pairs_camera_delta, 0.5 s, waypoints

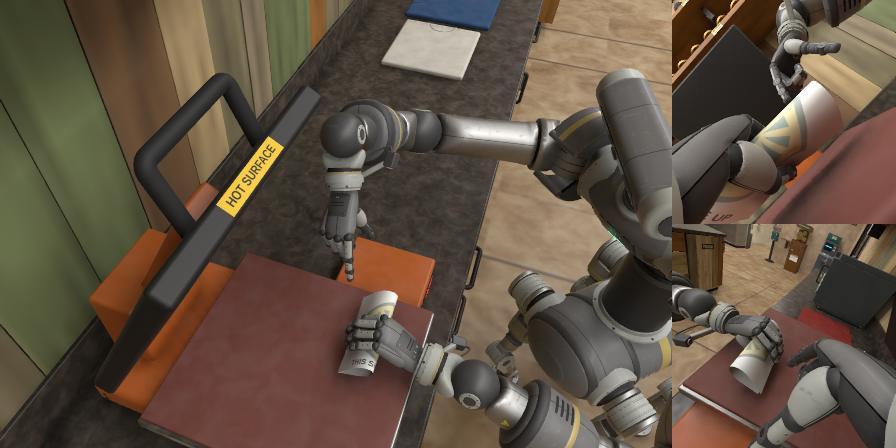R 41 52 890, 32 73 60, -37 68 -63, 61, tips 13 -11 103, 13 89 104, 5 37 63, -8 34 56, -18 33 50. L 33 182 870, -78 13 61, 46 79 41, 0, tips 14 -38 103, 18 -48 105, 4 -46 104, -10 -43 103, -23 -45 92. Camera 892, 1 -67 -74

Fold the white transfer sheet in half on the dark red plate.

R: position x=-6 y=+17 z=-13 rotation rx=-0.1 ry=+0.0 rz=+0.2 grip=+1 thumb thumb_x=+0 thumb_y=+0 thumb_z=+0 index index_x=+1 index_y=+1 index_z=+0 middle middle_x=+0 middle_y=+0 middle_z=+0 ring ring_x=+0 ring_y=+0 ring_z=+0 little little_x=+0 little_y=+0 little_z=+0 | L: position x=-1 y=+8 z=+8 rotation rx=+0.1 ry=-0.2 rz=+0.3 thumb thumb_x=+0 thumb_y=-5 thumb_z=-2 index index_x=-1 index_y=+6 index_z=-2 middle middle_x=+0 middle_y=+1 middle_z=+0 ring ring_x=+0 ring_y=+0 ring_z=+0 little little_x=+0 little_y=+0 little_z=+0
